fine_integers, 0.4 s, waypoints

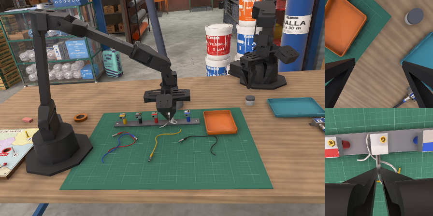R 161 -102 49, -9 5 -99, 55 83 -1, 4. L 281 178 139, -4 -2 -100, -4 100 -2, 66. Camera 812 -440 484, -79 38 -47, 48 87 -9
16145,-10219,4899,-8791,-29068,-283,433,28129,17777,13926,547,-31031,361,6600

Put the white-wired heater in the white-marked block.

15009,-9377,5099,-8694,-29078,-393,0,28210,17712,13960,445,-31005,230,6600
